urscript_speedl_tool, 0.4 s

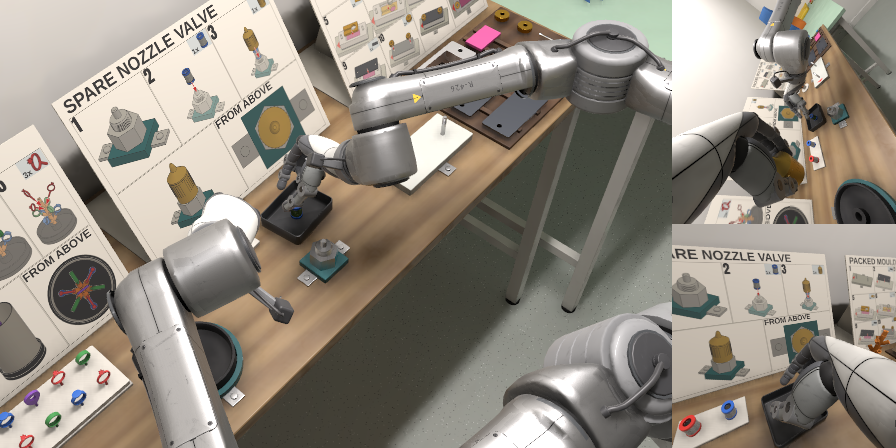R -79 958 837, -52 84 -12, -22 0 97, 15, tips 15 29 134, 16 73 136, 7 47 76, -11 44 69. L -149 820 606, -37 91 21, -28 10 -96, 28, tips 15 -28 134, 26 -72 135, 7 -73 135, -11 -47 60. Camera 1887, 0 78 63, 100 0 0

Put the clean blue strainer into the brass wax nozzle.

speedl(in_tool([0.082, -0.054, 0.066, 0.23, 0.00, -0.37]), a=5) # right
rq_move(218) # right
set_thumb([0.000, 0.000, 0.000]) # right
set_index([0.000, 0.000, 0.000]) # right
set_middle([-0.001, 0.001, 0.009]) # right
set_ring([0.000, 0.000, 0.000]) # right
speedl(in_tool([0.000, 0.000, 0.000, 0.00, 0.00, 0.00]), a=5) # left
rq_move(222) # left
set_thumb([0.000, 0.000, 0.002]) # left
set_index([0.000, 0.000, 0.000]) # left
set_middle([0.000, 0.000, 0.000]) # left
set_ring([0.000, 0.000, 0.000]) # left
